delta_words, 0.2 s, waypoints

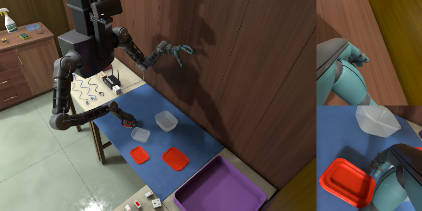R -151 1271 1065, 3 100 0, 100 -3 -2, 72, tips 15 3 125, 24 90 126, 6 91 126, -10 40 66. L 224 755 1187, 59 38 -71, -41 90 14, 96, tips 15 12 123, 21 -106 124, 4 -106 125, -13 -107 122. Base. Camera 1312, 4 70 71, 100 -6 0

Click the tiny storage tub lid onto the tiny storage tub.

R right 0 close 4t500501500i500501500m500499500r500500499 L right 0 B500500500
